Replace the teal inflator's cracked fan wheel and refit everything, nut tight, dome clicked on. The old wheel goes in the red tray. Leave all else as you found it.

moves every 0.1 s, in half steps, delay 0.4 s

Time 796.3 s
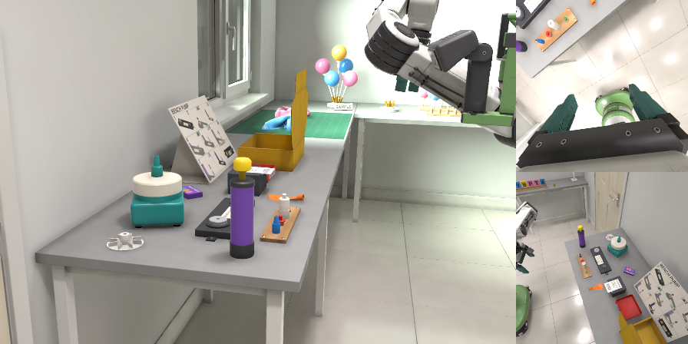C515 R602543624488599498557509582094e573511556

hold
R497504510503500503500
R490510525510502509500
R482518543515504518500
R474524558522504524500
R472528568525506527500e499500515
R470528570527506528500
R472526570528506530500
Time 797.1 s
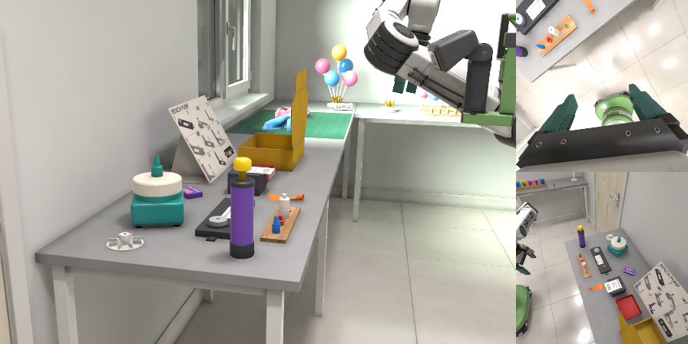C515 R601545627485599501557508582094e572512557

R472526570527506528500
R472524570527506528500e486534533
R470524570527504528500e485538535
R472524570527504528500
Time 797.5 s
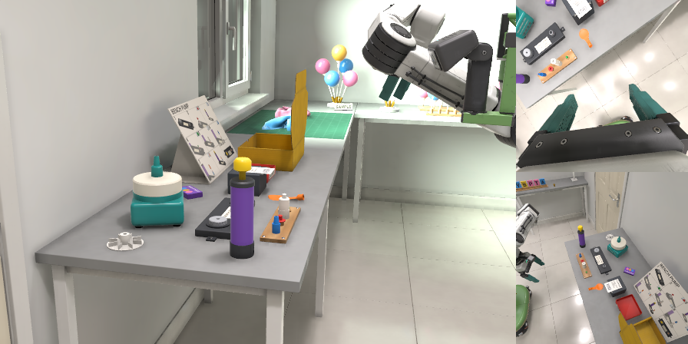C515 R595550640467592518559505581094e572512561

R475522567527506528500
R480520556524506525500
R483514542518504519500
R490508525510502511500
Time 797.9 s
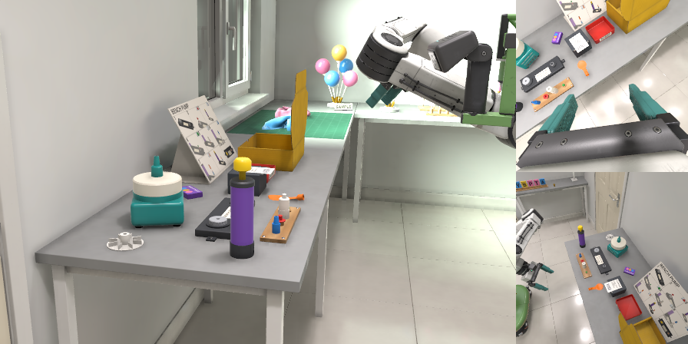C515 R588557657448576539561502579094e570517567

hold
R500500500
hold
hold
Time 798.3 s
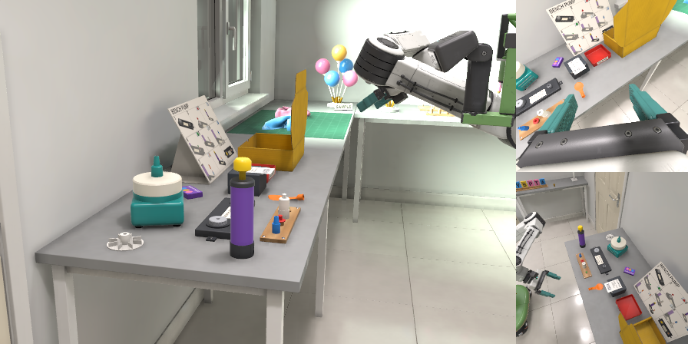C515 R584561668438560551564500577094e570520573

hold
B502498502
B506496506
B510493510
B513490514
B517487518
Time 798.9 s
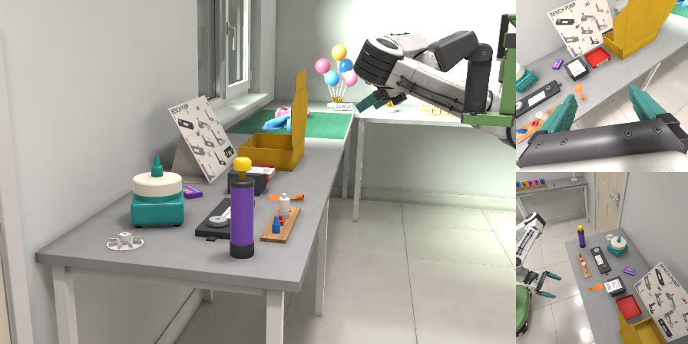C515 R583561669438559552564500577094e569520573

B521485521
B524482525
B526480528
B529478531
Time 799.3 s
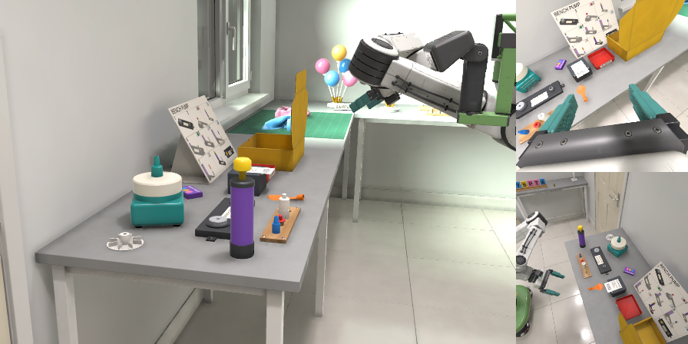C515 R578561669437559550562500578094e566520573

B533477534
B535475536
B537473538
B538472540
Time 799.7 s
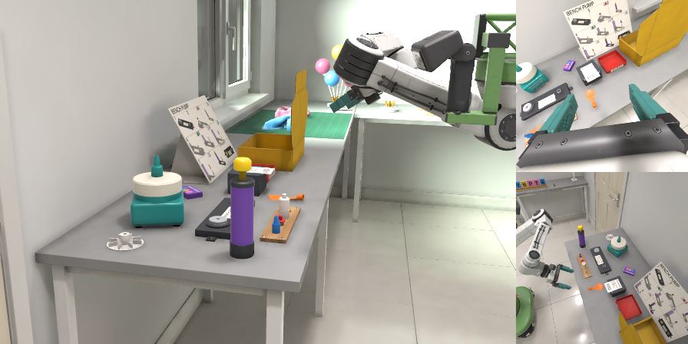C515 R560561668433559545555500583094e556520571

B540472541
B541471542
B541470542
B542470543
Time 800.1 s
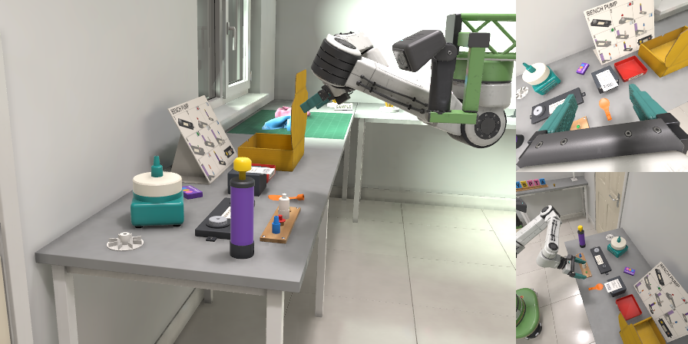C515 R535561664428559537546500589094e542520567

B542470543
B541471542
B540471541
B539472541
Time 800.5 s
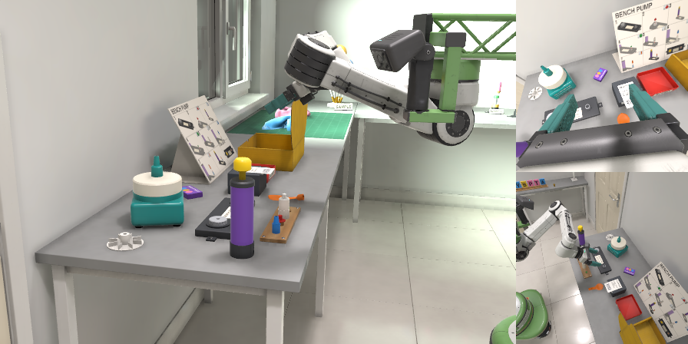C515 R506561656424559527534500594094e526520561

B538473539
B536474536
B533476534
B530478532
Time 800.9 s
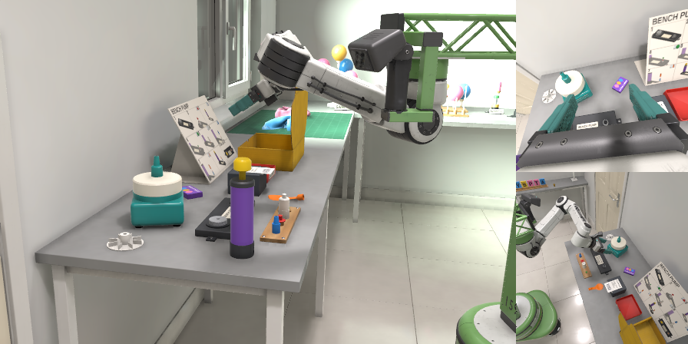C515 R479561644421559517521500598094e511520553

B528480529
B525481526
B522484523
B518487519
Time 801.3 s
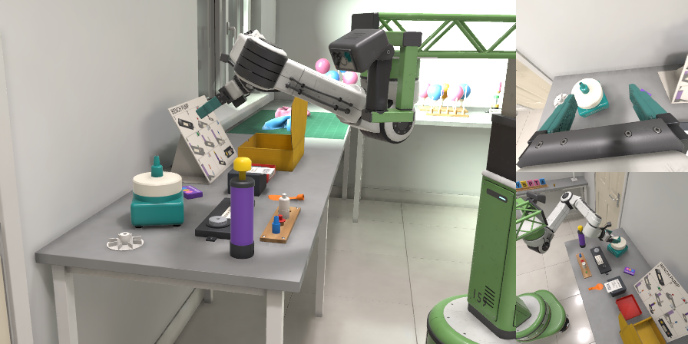C515 R458561632420559509511500599094e498520544

B514489515
B511491512
B507494508
B503498504
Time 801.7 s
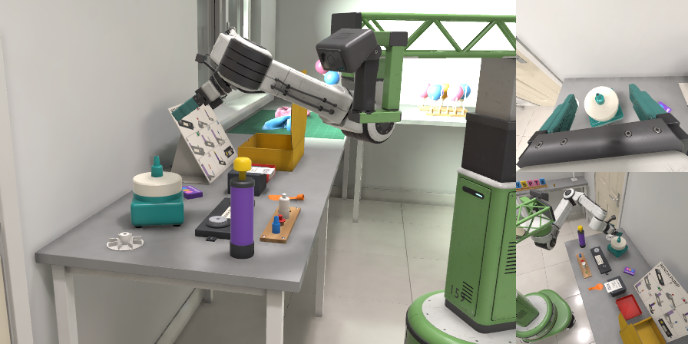C515 R441561619419559501501500600094e490520536

hold
hold
hold
hold
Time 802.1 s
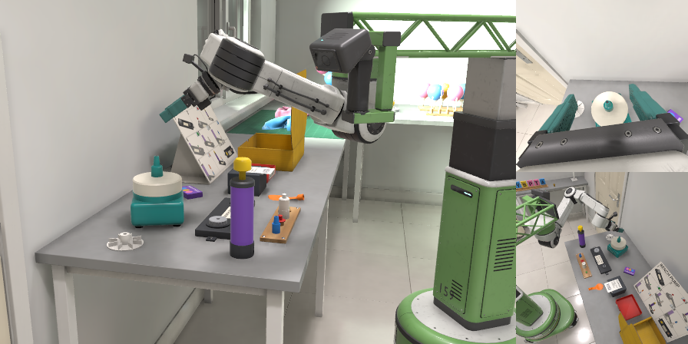C515 R434561614419559498497500600094e487520533

R500500500
Re498494501
Re494490500
Re492486501
Re492486501
R500502500e492484501
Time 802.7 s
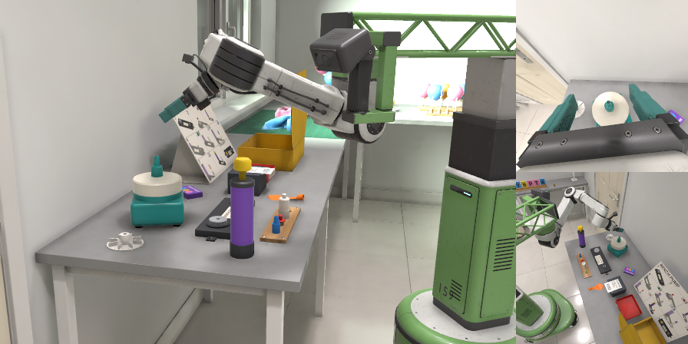C515 R434561613419559498497500600094e487520532

Re490482502
Re491480503
Re491480503
Re491482503
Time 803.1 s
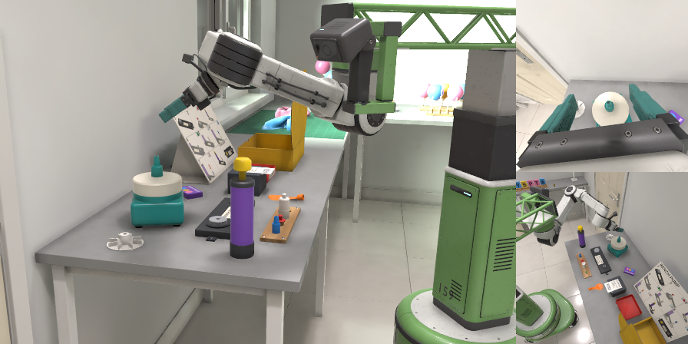C515 R434561613419559498497500600094e486518532

Re492482503
Re492484503
Re492486503
R503498501e494488502
